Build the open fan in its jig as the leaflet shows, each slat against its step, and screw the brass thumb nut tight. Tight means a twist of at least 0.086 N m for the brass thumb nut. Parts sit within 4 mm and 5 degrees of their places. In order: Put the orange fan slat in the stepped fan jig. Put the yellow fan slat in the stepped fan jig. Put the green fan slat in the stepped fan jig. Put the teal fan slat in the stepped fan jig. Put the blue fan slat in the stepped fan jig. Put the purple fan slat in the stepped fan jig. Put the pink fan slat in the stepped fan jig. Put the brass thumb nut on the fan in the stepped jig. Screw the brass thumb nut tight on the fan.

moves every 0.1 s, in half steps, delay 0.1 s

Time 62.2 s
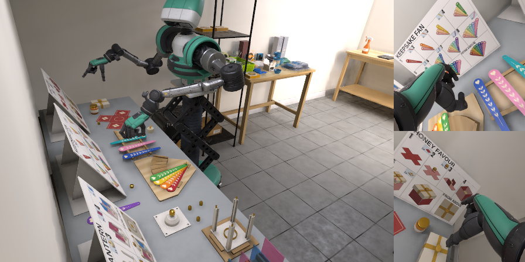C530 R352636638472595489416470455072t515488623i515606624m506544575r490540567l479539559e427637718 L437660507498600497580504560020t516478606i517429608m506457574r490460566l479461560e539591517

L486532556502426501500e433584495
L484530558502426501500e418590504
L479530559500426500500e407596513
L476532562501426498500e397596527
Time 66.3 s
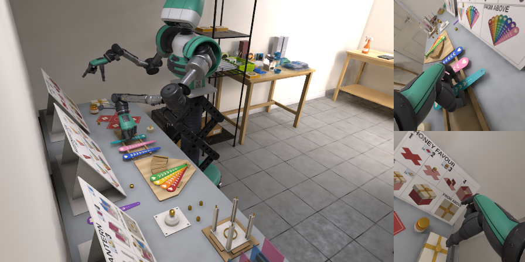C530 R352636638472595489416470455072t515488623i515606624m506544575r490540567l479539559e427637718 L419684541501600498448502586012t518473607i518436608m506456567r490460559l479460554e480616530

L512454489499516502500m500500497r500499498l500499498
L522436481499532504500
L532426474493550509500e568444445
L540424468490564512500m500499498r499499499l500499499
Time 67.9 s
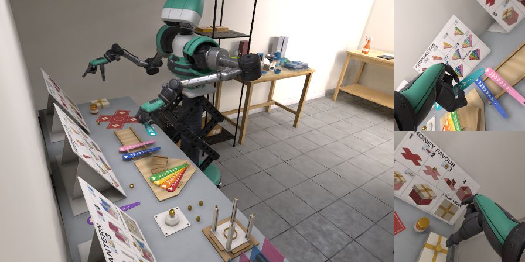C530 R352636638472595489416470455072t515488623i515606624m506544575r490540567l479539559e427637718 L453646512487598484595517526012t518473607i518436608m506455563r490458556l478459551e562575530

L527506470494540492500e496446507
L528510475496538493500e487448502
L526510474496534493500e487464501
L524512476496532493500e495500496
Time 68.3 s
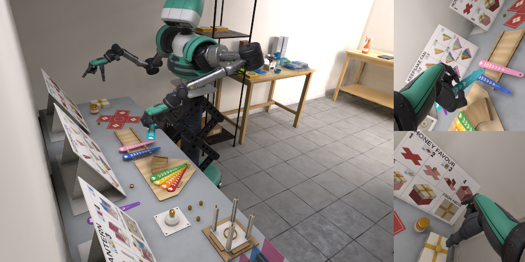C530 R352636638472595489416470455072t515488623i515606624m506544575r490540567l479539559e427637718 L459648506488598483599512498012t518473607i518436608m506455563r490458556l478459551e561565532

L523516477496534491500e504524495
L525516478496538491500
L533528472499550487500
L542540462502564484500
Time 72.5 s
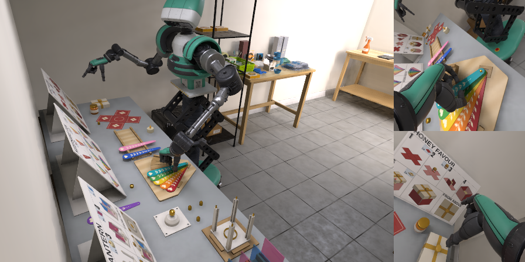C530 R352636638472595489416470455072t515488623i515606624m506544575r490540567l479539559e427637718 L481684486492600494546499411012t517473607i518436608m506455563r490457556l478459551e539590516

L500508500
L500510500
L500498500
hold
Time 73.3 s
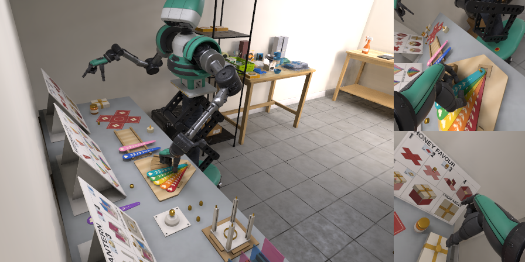C530 R352636638472595489416470455072t515488623i515606624m506544575r490540567l479539559e427637718 L481685486492600494546499411012t517473607i518436608m506455563r490457556l478459551e538591516

L500500500500502500500
L499500502500504500500
L499500504500506500500
hold
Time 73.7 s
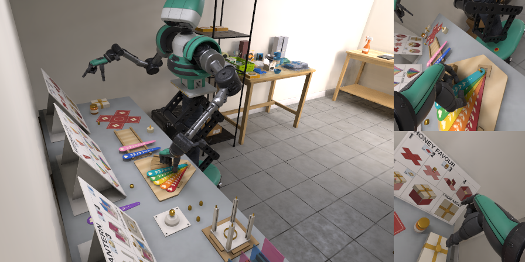C530 R352636638472595489416470455072t515488623i515606624m506544575r490540567l479539559e427637718 L481685486492600494544499410012t517473607i518436608m506455563r490457556l478459551e538591516

L499498502500502500500
hold
hold
L500500500
Lt500492497i501509497
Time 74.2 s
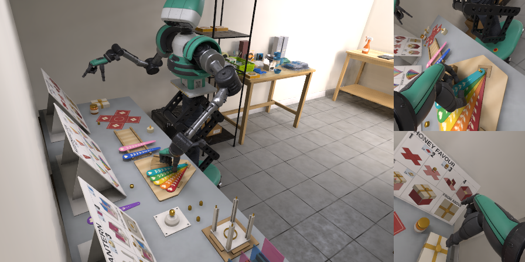C530 R352636638472595489416470455072t515488623i515606624m506544575r490540567l479539559e427637718 L481685486492600495543499410012t517473607i518436608m506455563r490457556l478459551e538591516

Lt500497499i500503499
Lt500501500i500499500
Lt500502500
Lt500503500i500497499
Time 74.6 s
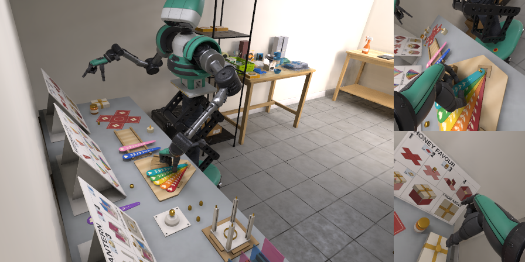C530 R352636638472595489416470455072t515488623i515606624m506544575r490540567l479539559e427637718 L481685486492600495543499410013t517473607i518435608m506455563r490457556l478459551e538591516

Lt499505500i499494499m500501503r500502502l500501502
Lt500503499m500501507r500501504l500501503
Lm500501508r500503505l500501503
L500498500m500500506r500501506l501501506
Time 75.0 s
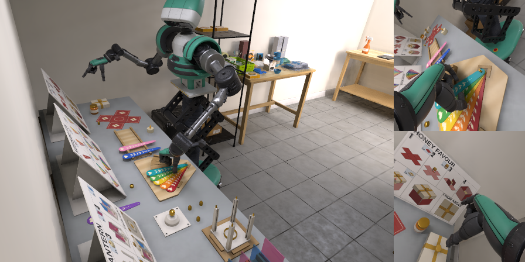C530 R352636638472595489416470455072t515488623i515606624m506544575r490540567l479539559e427637718 L481685486492600495543499410019t516477607i517429608m506457569r490459559l478460554e538591516

L500496500m500500505r500500504
L500492500r500500504
L500486500
L500478500r500500502l500500501
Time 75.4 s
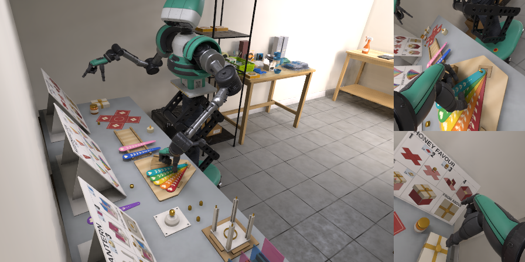C530 R352636638472595489416470455072t515488623i515606624m506544575r490540567l479539559e427637718 L481683486492599494543499410019t517477606i517429608m506457574r490460565l479460559e539590516

L500470500r500500501
L500470500
L500480500
hold
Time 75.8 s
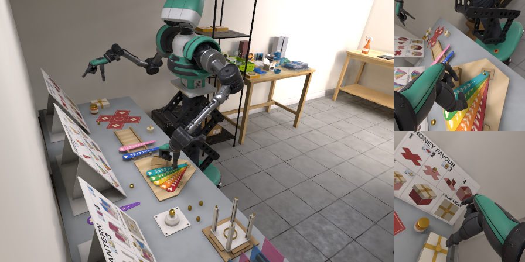C530 R352636638472595489416470455072t515488623i515606624m506544575r490540567l479539559e427637718 L481678486492599494543498410019t517477606i517429608m506457574r490460566l479460559e541588517

hold
hold
L499492502
L494482507
L469476529501498498500
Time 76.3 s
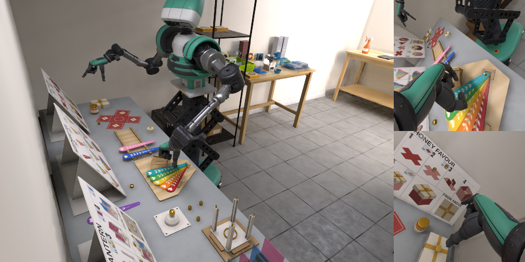C530 R352636638472595489416470455072t515488623i515606624m506544575r490540567l479539559e427637718 L480676487492599494543498410019t517477606i517429608m506457574r490460566l479460559e542587517

L441478552501496498500
L420488569501494498500
L409496580502492499500
L403502585507492496500
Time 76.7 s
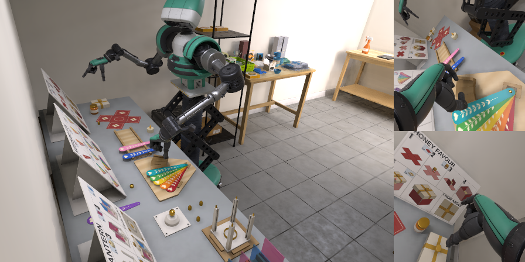C530 R352636638472595489416470455072t515488623i515606624m506544575r490540567l479539559e427637718 L468673498494600494546498411019t517477606i517429608m506457574r490460566l479460559e541587517

L405504583510492495500
L418514570510494495500
L437522555507496496500
L464524531505498497500
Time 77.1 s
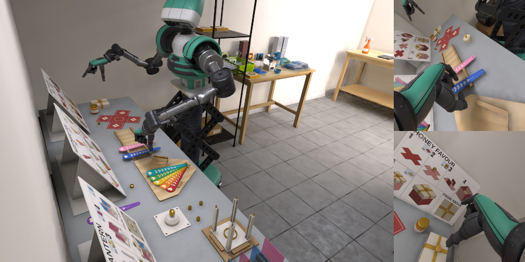C530 R352636638472595489416470455072t515488623i515606624m506544575r490540567l479539559e427637718 L448676516499600501551501414019t517477606i517429608m506457574r490460566l479460559e530594514

L488518511
L499510502
L502504501
hold
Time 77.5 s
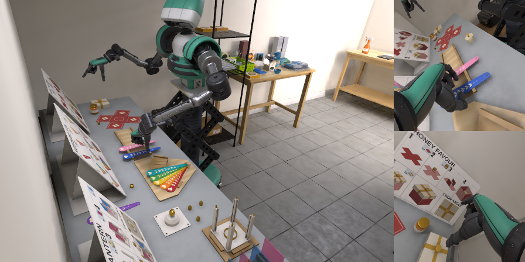C530 R352636638472595489416470455072t515488623i515606624m506544575r490540567l479539559e427637718 L447679517499600502551502414019t517477606i517429608m506457574r490460566l479460559e528596514

hold
L500510500e494496498
L499522502
L498526501498498499500
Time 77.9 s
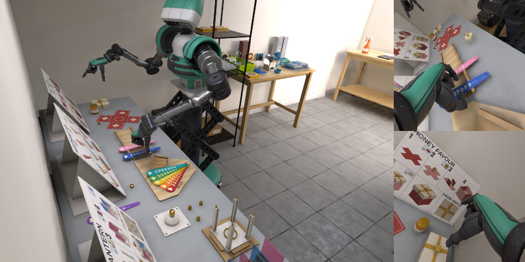C530 R352636638472595489416470455072t515488623i515606624m506544575r490540567l479539559e428637718 L447681517499600502551502414019t517477606i517429608m506457574r490460566l479460559e527595514

L499526502
L500518500
L500512500
L500506500499500502500
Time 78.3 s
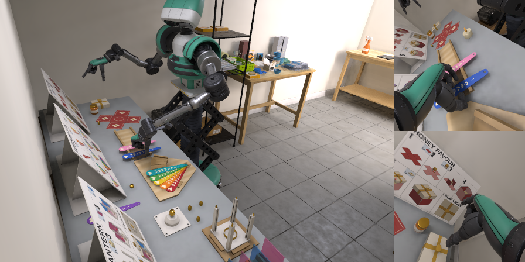C530 R352636638472595489416470455072t515488623i515606624m506544575r490540567l479539559e428637718 L446685518499600501552501414019t517477606i517429608m506457574r490460566l479460559e526597514

hold
hold
Lt500497500i500503500
L500498500501500498500t501495500i501505500
hold
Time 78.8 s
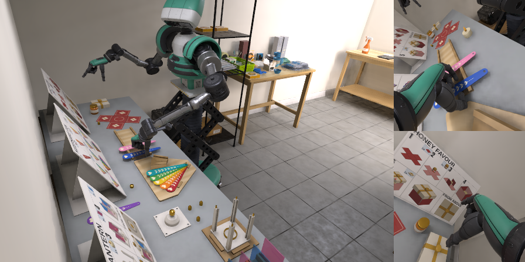C530 R352636638472595489416470455072t515488623i515606624m506544575r490540567l479539559e428637718 L446686518499600501552502414017t517476606i517431608m506457574r490460566l479460559e526597514

Li501505500
Lt500498500i500505500
Lt500501500i499500500
Lt500498499i500502499m500500499
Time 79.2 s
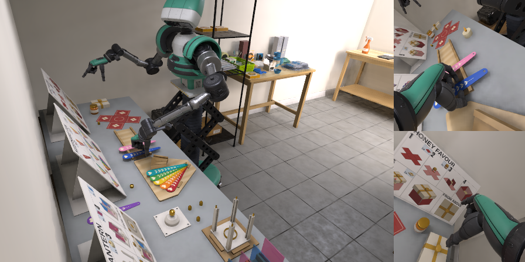C530 R352636638472595489416470455072t515488623i515606624m506544575r490540567l479539559e428637718 L446685518499600501552501414012t517473607i518436608m506457574r490460566l479460559e526597514

L500502500t500498498m500500498r500500498l500500498
Lt500497499i501505499m500500497r500500497
Lt500497499m500500497l500500497
Lt500496499i500504499m500500497r500499498
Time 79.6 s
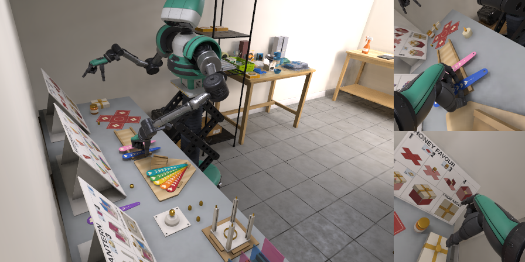C530 R352636638472595489416470455072t515488623i515606624m506544575r490540567l479539559e428637718 L446686518500600501552501414008t517471605i518439606m506457571r490460563l478460557e526597514

L500496500t500496499i500504499r500499498l501499498
L500494500t501495499i501504499m500499498r500499498l501499498
L500494500t501495499i501504499m500499498r500499497
Lt500502502i500498502m500500501r499500500l500501500
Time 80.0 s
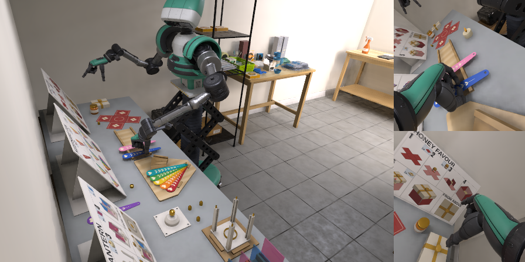C530 R352636638472595489416470455072t515488623i515606624m506544575r490540567l479539559e428637718 L446685518500600501552501414000t518465604i519444605m507456568r490459561l479459555e526597514

Lt499498502i499502503m500501506r500501506l500502505
Lt499498502l500501505
Li500504500
Lt500496500i501505499r500500501
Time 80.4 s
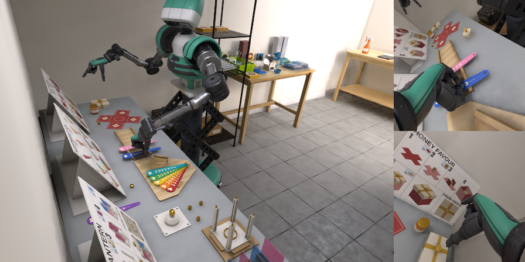C530 R352636638472595489416470455072t515488623i515606624m506544575r490540567l479539559e428637718 L446685518500600501552501414000t517464607i519445608m507457573r490460566l479461559e526597514

Lt500504500i499493500
L500498500t500511500i498486500
L500494500t499514500i498485500
L500492500i499489500
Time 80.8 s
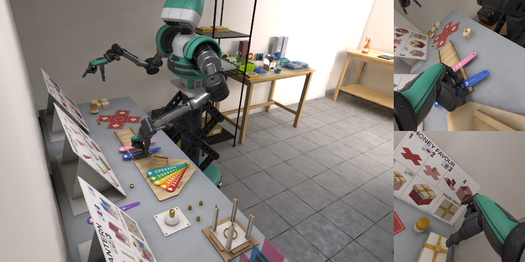C530 R352636638472595489416470455072t515488623i515606624m506544575r490540567l479539559e428637718 L446684518500600501552501414011t517472607i517434608m507457574r490460566l479461560e526597514

L500492500500502500500t500505500
L501494502500506500500t500502500
L501496502499508502500
hold
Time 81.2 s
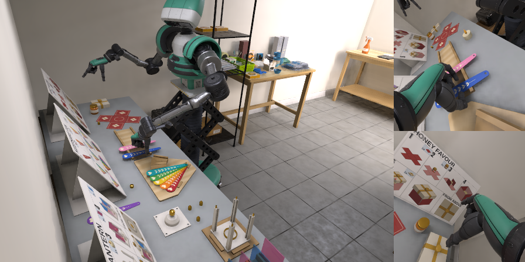C530 R352636638472595489416470455072t515488623i515606624m506544575r490540567l479539559e428637718 L446683518499600501549501413019t517477607i517429608m507457574r490460566l479461560e526597514

hold
L500502500501500498500
L500504500
L500508500
L500510500
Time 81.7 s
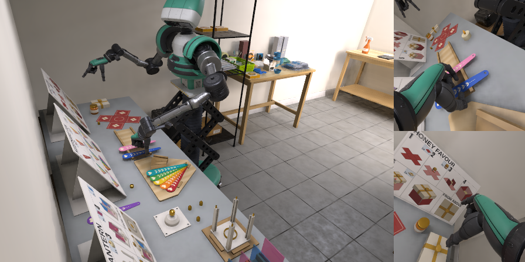C530 R352636638472595489416470455072t515488623i515606624m506544575r490540567l479539559e428637718 L446684518500600501548501412019t517477607i517429608m507457574r490460566l479461560e525597514

L500510500
L500508500
hold
hold
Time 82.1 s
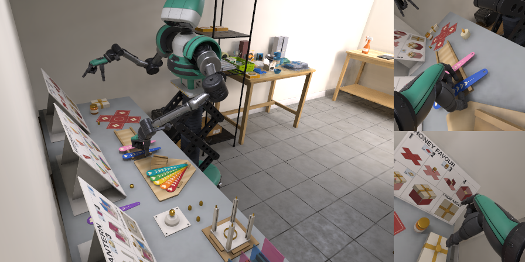C530 R352636638472595489416470455072t515488623i515606624m506544575r490540567l479539559e428637718 L446686518500600501548501412019t517477607i517429608m507457574r490460566l479461560e525598514

hold
L500498500502500501500t500495500i500505500
hold
Lt501496500i501505500
Lt501498500i501506500
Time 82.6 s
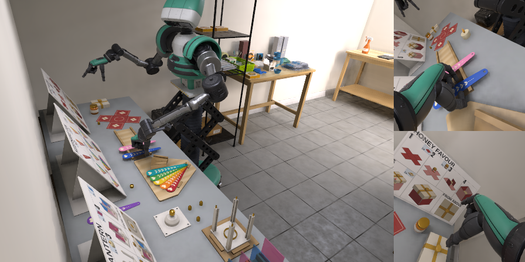C530 R352636638472595489416470455072t515488623i515606624m506544575r490540567l479539559e428637718 L446686518499600502548502412014t517474607i517433608m507457574r490460566l479461560e525598514

hold
Lt499501499i500502498
Lt500496497i501505496m500500498r500500497l500500498
Lt500491496i501508495m500500497
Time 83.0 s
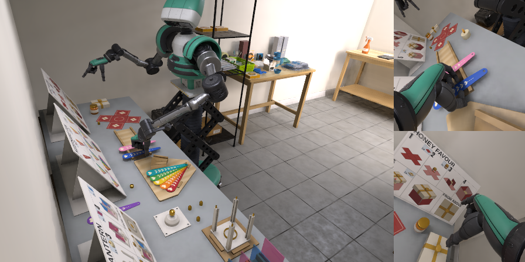C530 R352636638472595489416470455072t515488623i515606624m506544575r490540567l479539559e428637718 L446686518499600502548502412013t517474607i518436608m507457574r490460566l479461560e525598514

Lm500500497r500500497l501500497
Lt500490496i502511496m500500497r500500497
Lm500500497l501499498
L500498500m500500497r500500497l500500498
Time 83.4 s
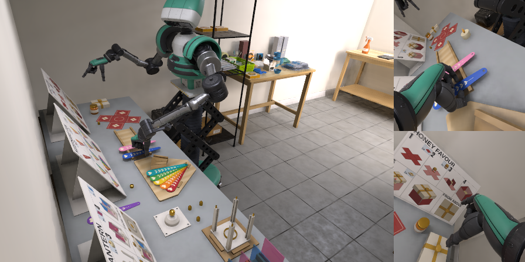C530 R352636638472595489416470455072t515488623i515606624m506544575r490540567l479539559e428637718 L446686518499600502548502412012t518473607i518435608m507457570r490460562l479461556e525598514

L500494500m500500497r500500497l500500498
L502486499
L505476497m500500497r500499497l500499498
L511460491499502502500
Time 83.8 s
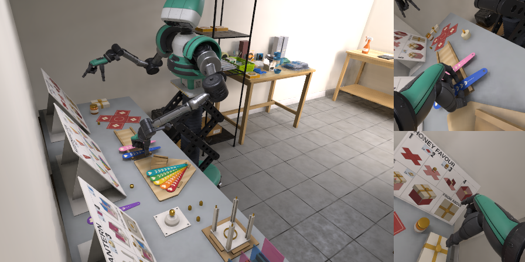C530 R352636638472595489416470455072t515488623i515606624m506544575r490540567l479539559e428637718 L447684518499600502548502412012t517473607i518435608m507457566r491460559l479460554e526597514

L522446481497506503500
L548440462495512505500m500499498r499499498l500499498
L572444444493516504500
L587464429495520503500
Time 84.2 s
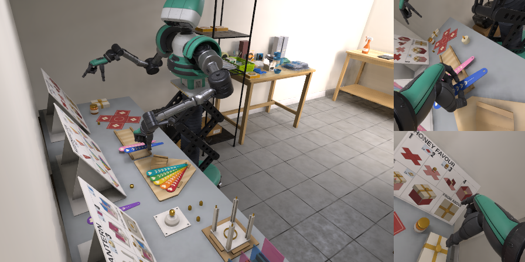C530 R352636638472595489416470455072t515488623i515606624m506544575r490540567l479539559e428637718 L454673511496600499543501410012t517473607i518435608m507456564r490458557l478459552e535590515

L593484423499522502500
L590504424504520499500
L582518430505518497500
L558532450
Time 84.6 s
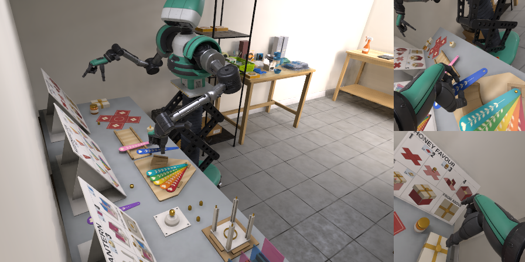C530 R352636638472595489416470455072t515488623i515606624m506544575r490540567l479539559e428637718 L473670496495600500529501404012t517473607i518435608m507456563r490458556l478459551e538589516

L530540473501504498500
L511532491
L502518499
L500508500
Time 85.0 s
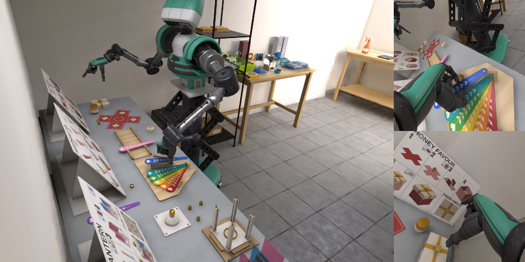C530 R352636638472595489416470455072t515488623i515606624m506544575r490540567l479539559e428637718 L479677490495600501526502403012t517473607i518435608m507456563r490458556l478459551e536591516

hold
hold
hold
L502502494499500498500
L503506488497498497500
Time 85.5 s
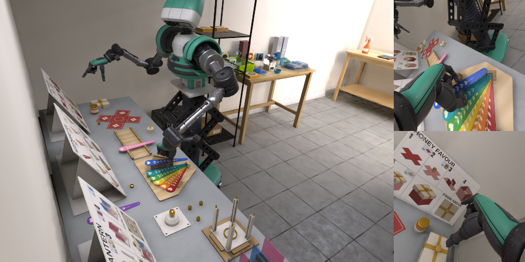C530 R352636638472595489416470455072t515488623i515606624m506544575r490540567l479539559e428637718 L479678490496600501526502403012t517473607i518435608m507456563r490458556l478459551e535592516

L501510488497496497500
L502512492497498495500
L501508496
hold
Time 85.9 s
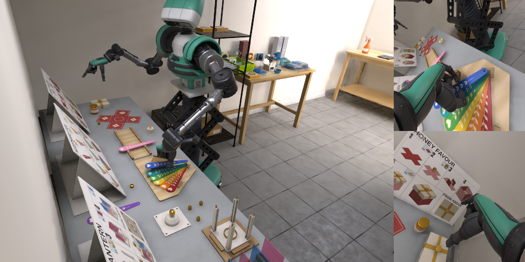C530 R352636638472595489416470455072t515488623i515606624m506544575r490540567l479539559e428637718 L479680488499600499527499404012t517473607i518435608m507456563r490458556l478459551e534593515

hold
hold
L499500502
L499504504
L498506506
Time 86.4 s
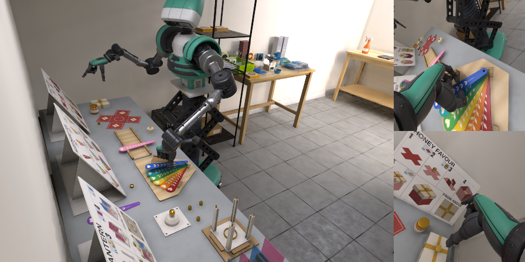C530 R352636638472595489416470455072t515488623i515606624m506544575r490540567l479539559e428637718 L479680488499600498527499404012t517473607i518435608m507456563r490458556l478459551e534593515

L499506504
L499506502
L498504499
L498502499
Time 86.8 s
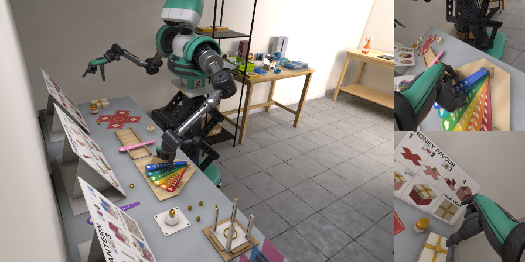C530 R352636638472595489416470455072t515488623i515606624m506544575r490540567l479539559e428637718 L479682489499600499527499404012t517473607i518435608m507456563r490458556l478459551e533594515

L499500502
L501500502
L504500501
L503500497
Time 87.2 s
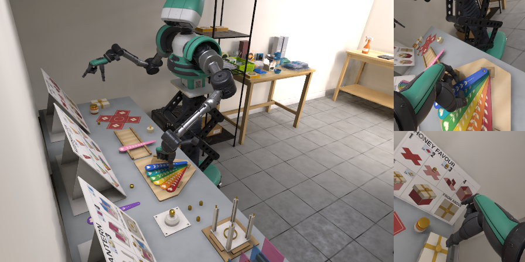C530 R352636638472595489416470455072t515488623i515606624m506544575r490540567l479539559e428637718 L479682489499600498527499404012t517473607i518435608m507456563r490458556l478459551e533594515

hold
L499502498
L498506501
L499508502
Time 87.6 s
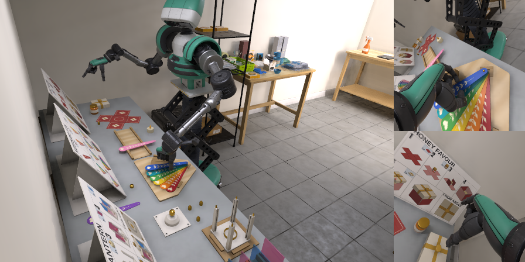C530 R352636638472595489416470455072t515488623i515606624m506544575r490540567l479539559e428637718 L479682488499600499527499404012t517473607i518435608m507456563r490458556l478459551e533594515

L499508502
L500508500
L500508500
L500508500
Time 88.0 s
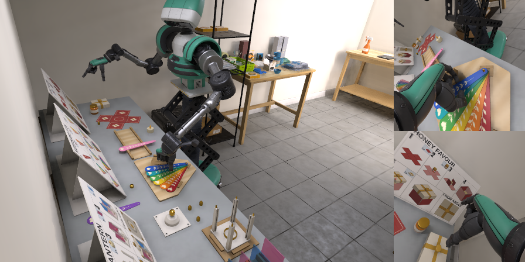C530 R352636638472595489416470455072t515488623i515606624m506544575r490540567l479539559e428637718 L479684488499600498527499404012t517473607i518435608m507456563r490458556l478459551e532595515

L500500500
hold
L500500500
hold
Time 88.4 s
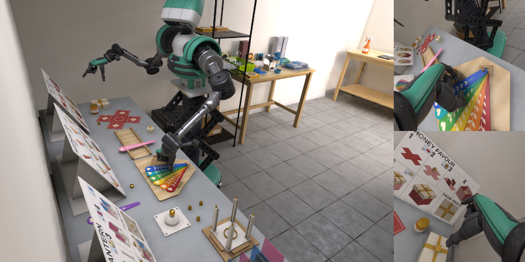C530 R352636638472595489416470455072t515488623i515606624m506544575r490540567l479539559e428637718 L479684488499600499527499404012t517473607i518435608m507456563r490458556l478459551e532595515

hold
hold
L501500502
L500500506500502500500
L500500508500504500500
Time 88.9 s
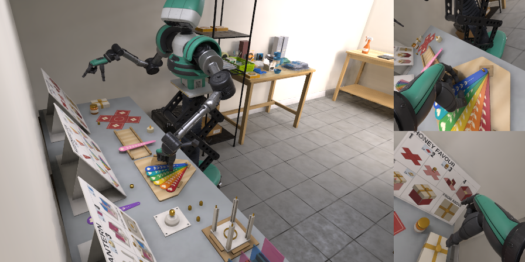C530 R352636638472595489416470455072t515488623i515606624m506544575r490540567l479539559e428637718 L479684489499600498527499404012t517473607i518435608m507456563r490458556l478459551e533595515

L500500506500506500500
L501500504
hold
hold
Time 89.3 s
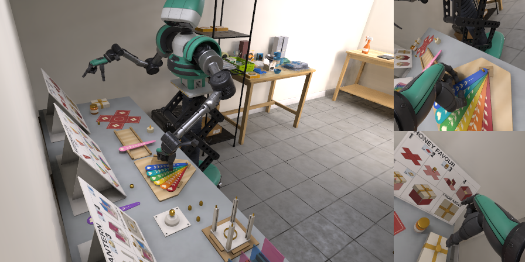C530 R352636638472595489416470455072t515488623i515606624m506544575r490540567l479539559e428637718 L479684490499600499524499403012t517473607i518435608m507456563r490458556l478459551e533595515

Lt501492497i501508497m500499500r500499500
Lt500497499i500503499m500499500
Lt500501500i500499500m500501500r500501500
Lt500502500m500501500r500501500
Lt500503500i500497500
Lt500504501i500496500m500500501
Lt499505501i499494500m500500503r500501502l500501501
Lt499505500m500500506r500501503l501503503
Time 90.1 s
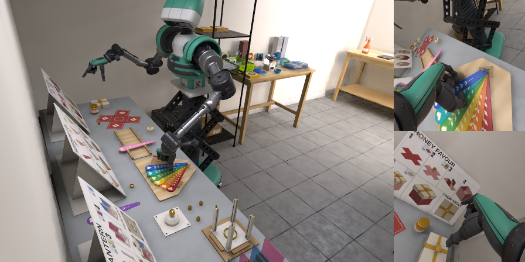C530 R352636638472595489416470455072t515488623i515606624m506544575r490540567l479539559e428637718 L479684490499600499524499403017t517476607i518432608m507456564r490459556l478459551e533594515

Li499497499m500501507r500501507l501502505
Lt500502498m500500506
Lt500499499m500500505l500500502
L499496502t500498499r500500502l500500502
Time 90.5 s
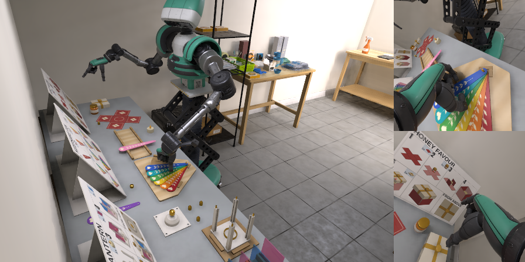C530 R352636638472595489416470455072t515488623i515606624m506544575r490540567l479539559e428637718 L479684490499600499524499403022t516480606i517430607m507457571r490460563l479461556e533595515

L499492502t500497500r500500502
L500484500r500500502
L500478500i499498501r500500502l500500502
L500472500i500500501
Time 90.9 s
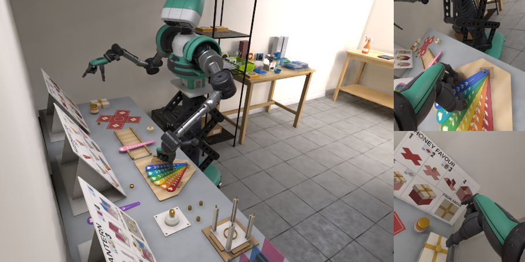C530 R352636638472595489416470455072t515488623i515606624m506544575r490540567l479539559e428637718 L479682490499600499524499403020t516478606i517428607m507457574r490460565l479461558e534593515

L500470500i500501500
L500480500
hold
hold
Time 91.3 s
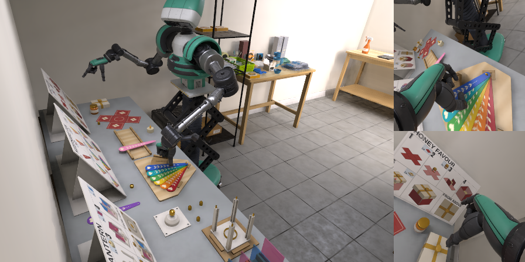C530 R352636638472595489416470455072t515488623i515606624m506544575r490540567l479539559e428637718 L479677490499600498524499403019t516477606i517429608m507457574r490460566l478461559e536592516

hold
L500492500
L493480502498496499500
L471460513495490505500
L447446526489482509500
